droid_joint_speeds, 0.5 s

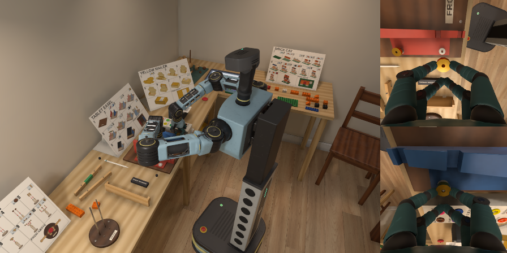R joints 83 12 -111 80 78 -79 56, 485 -75 50, 7 -25 -96, 96 27 0, 18, tips 18 -17 130, 19 17 130, -19 4 131, -19 -5 130. L joints 101 62 -115 121 87 -75 74, 399 228 141, -1 0 -100, -97 -26 1, 19, tips 19 17 130, 19 -18 130, -19 -3 130, -19 6 130. Torso joints 719. Base. Camera -348 1004 1212, 44 -63 -64, -81 -58 1

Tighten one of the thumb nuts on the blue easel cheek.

[-0.03, -0.04, 0.04, -0.13, 0.14, -0.07, 0.49, 1.00, 0.000, 0.000, 0.000, 0.000, 0.000, 0.002, 0.000, 0.000, 0.000, 0.000, 0.000, 0.000, 0.00, 0.00, 0.00, 0.00, 0.00, 0.00, -0.01, 0.96, 0.000, 0.000, 0.000, 0.000, 0.000, 0.000, 0.000, 0.000, 0.000, 0.000, 0.000, 0.000, -0.001, 0.000, 0.000, 0.000]
